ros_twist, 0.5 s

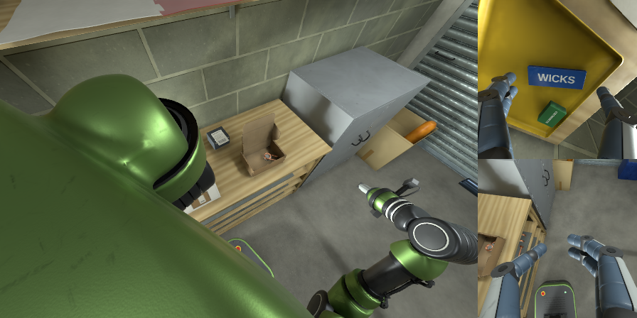R 529 -118 410, 64 0 -77, 0 -100 0, 32, tips 0 -25 145, 12 24 146, -12 24 147. L -1 775 57, 0 0 -100, -97 -23 0, 125, tips 0 72 145, 12 -70 147, -12 -71 147. Base. Head 46 57. Camera 80 52 930, 38 39 -84, 72 -70 0

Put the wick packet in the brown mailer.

right_twist: {linear: {x: 0.000, y: 0.000, z: 0.000}, angular: {x: 0.00, y: 0.00, z: 0.00}}
right_gripper: {position: 0.032}
right_thumb: {thumb_x: 0.000, thumb_y: 0.000, thumb_z: 0.000}
right_index: {index_x: 0.000, index_y: 0.000, index_z: 0.000}
right_middle: {middle_x: 0.000, middle_y: 0.000, middle_z: 0.000}
left_twist: {linear: {x: 0.000, y: -0.002, z: -0.052}, angular: {x: 0.00, y: 0.00, z: 0.00}}
left_gripper: {position: 0.125}
left_thumb: {thumb_x: 0.000, thumb_y: 0.000, thumb_z: 0.000}
left_index: {index_x: 0.000, index_y: 0.000, index_z: 0.000}
left_middle: {middle_x: 0.000, middle_y: 0.000, middle_z: 0.000}
cmd_vel: {linear: {x: 0.000, y: 0.000}, angular: {z: 0.000}}
head: {pan: 0.00, tilt: 0.00}
